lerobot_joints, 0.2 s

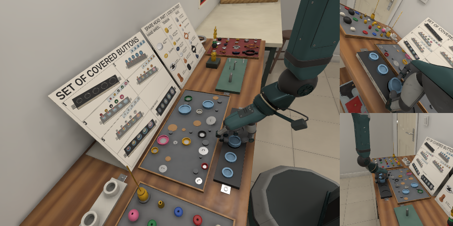R joints -42 51 133 -43 6, 365 298 17, 0 8 -100, 79 61 4, 21, tips 16 22 106, 17 71 108, 6 44 67. Torso joints 725. Camera 253 643 474, 55 -49 -68, -74 -67 -12
{"j1.pos": -41.9, "j2.pos": 50.7, "j3.pos": 132.8, "j4.pos": -43.1, "j5.pos": 5.6, "grip.pos": 22, "thumb_x.pos": 16.4, "thumb_y.pos": 21.9, "thumb_z.pos": 106.4, "index_x.pos": 16.7, "index_y.pos": 71.0, "index_z.pos": 107.5, "middle_x.pos": 6.2, "middle_y.pos": 44.0, "middle_z.pos": 66.9, "t1.pos": 725.4}

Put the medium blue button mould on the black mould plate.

{"j1.pos": -41.9, "j2.pos": 52.5, "j3.pos": 132.4, "j4.pos": -45.4, "j5.pos": 5.0, "grip.pos": 18, "thumb_x.pos": 16.3, "thumb_y.pos": 23.9, "thumb_z.pos": 105.5, "index_x.pos": 16.7, "index_y.pos": 67.9, "index_z.pos": 106.6, "middle_x.pos": 6.2, "middle_y.pos": 44.0, "middle_z.pos": 66.8, "t1.pos": 725.4}
